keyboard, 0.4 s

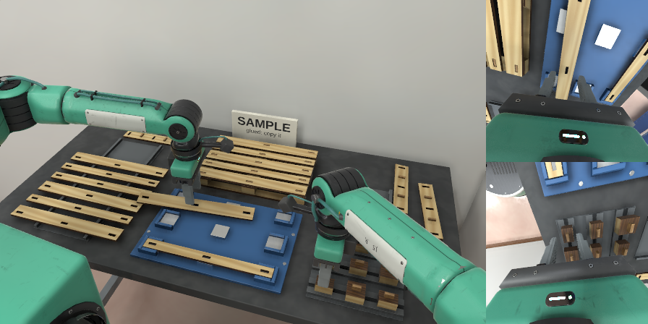R 154 669 525, -1 100 -1, 29 1 96, 39. L -131 665 764, 1 100 5, -21 5 -98, 45. Base. Camera 731, -1 60 80, 100 1 0

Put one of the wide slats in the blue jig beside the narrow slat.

L> f16 s4 i9 l1
